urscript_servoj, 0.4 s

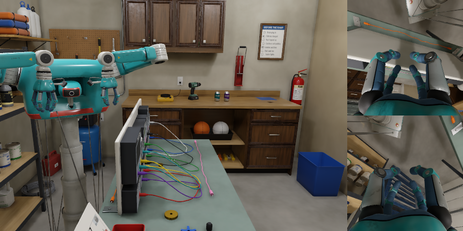R joints 88 52 -63 129 102 -98 127, 314 -153 385, 3 -7 -100, 86 -50 6, 32, tips 0 -23 123, 22 0 124, 0 23 123, -22 0 123. L joints 99 54 -76 129 106 -87 124, 311 145 383, 2 6 -100, -87 -49 -5, 32, tips 0 23 123, 23 0 123, 0 -23 123, -22 0 123. Torso joints 647. Base. Camera 1522 -287 626, -81 54 -24, 55 83 2
servoj([1.5300, 0.9066, -1.0973, 2.2569, 1.7862, -1.7131, 2.2113]) # right
rq_move(190) # right
set_thumb([0.000, -0.023, 0.123]) # right
set_index([0.022, 0.000, 0.124]) # right
set_middle([0.000, 0.023, 0.123]) # right
set_ring([-0.022, 0.000, 0.123]) # right
servoj([1.7228, 0.9466, -1.3181, 2.2569, 1.8470, -1.5216, 2.1728]) # left
rq_move(191) # left
set_thumb([0.000, 0.023, 0.123]) # left
set_index([0.023, 0.000, 0.123]) # left
set_middle([0.000, -0.023, 0.123]) # left
set_ring([-0.022, 0.000, 0.123]) # left
set_torso([0.647])
set_base([0.000, 0.000, 0.0000])

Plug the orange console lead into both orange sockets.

servoj([1.5319, 0.8992, -1.1000, 2.2497, 1.7843, -1.7141, 2.2110]) # right
rq_move(189) # right
set_index([0.023, 0.000, 0.124]) # right
set_ring([-0.023, 0.000, 0.123]) # right
servoj([1.7198, 0.9525, -1.3182, 2.2622, 1.8449, -1.5198, 2.1716]) # left
rq_move(190) # left
set_middle([0.000, -0.024, 0.123]) # left
set_ring([-0.023, 0.000, 0.123]) # left
set_base([-0.003, -0.008, 0.1701])
